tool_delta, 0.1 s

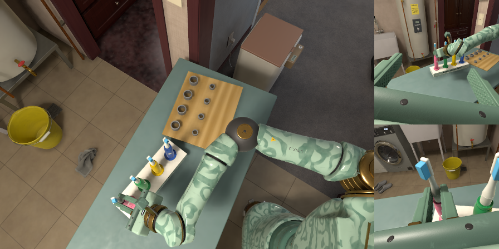R -217 750 49, -85 41 34, 38 1 93, 14. L 22 573 -332, -51 7 86, 84 28 47, 110. Base. Camera 1781, -3 93 36, 100 3 0

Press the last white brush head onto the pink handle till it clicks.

R501501500514500493486 L500500500 B500500500
